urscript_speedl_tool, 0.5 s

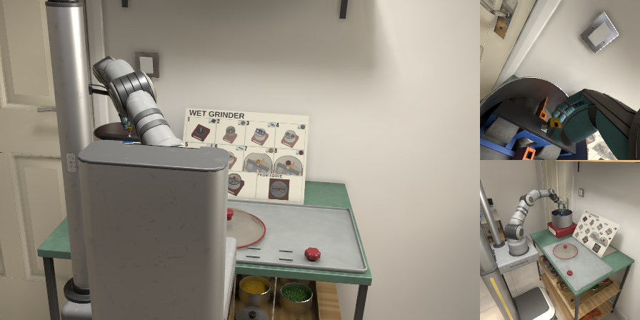R -326 454 1415, 2 100 0, 34 -1 94, 17, tips 12 24 104, 20 52 105, 5 54 105. Base. Camera 1506, 2 37 93, 100 -4 0

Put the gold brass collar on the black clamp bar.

speedl(in_tool([0.001, 0.000, 0.025, 0.00, 0.00, 0.00]), a=5)
rq_move(249)
set_thumb([0.003, 0.000, 0.000])
set_index([0.000, 0.000, 0.000])
set_middle([0.001, 0.000, -0.002])
set_base([0.000, 0.000, 0.000])
